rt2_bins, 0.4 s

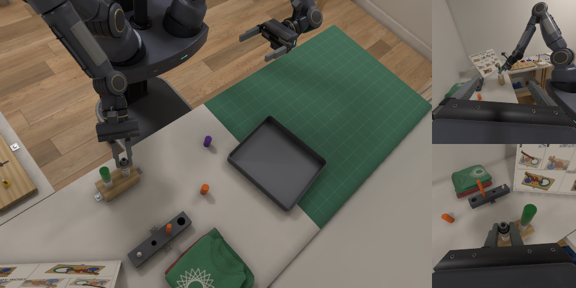R 464 -402 905, 68 -32 -65, -42 -91 0, 23. L 457 78 1099, -10 -99 -11, -97 12 -22, 110. Base. Camera 816 -561 1726, -25 44 -86, 65 73 18

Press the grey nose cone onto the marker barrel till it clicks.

0 128 128 120 128 128 128 254 128 128 128 128 128 128 0 128 128 128
